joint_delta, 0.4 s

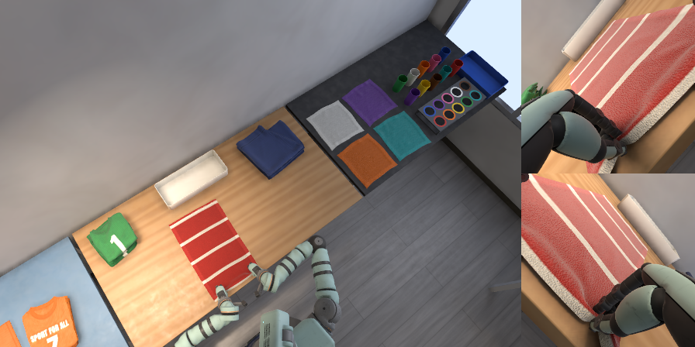R joints 88 57 -61 137 84 -122 132, 501 -98 795, 10 0 -99, 99 3 10, 2, tips 12 28 106, 18 42 106, 3 43 106. L joints 85 54 -58 134 80 -118 123, 509 80 795, 10 -2 -99, -99 12 -10, 3, tips 13 -30 106, 17 -45 106, 4 -45 106. Torso joints 81. Base. Camera 318 119 2662, 28 -28 -92, -61 -79 5

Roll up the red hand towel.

R497498499497494503496498t507543476i496473484m501485491 L499500500497498503495497t501479492i499513495m500507497 B500500500
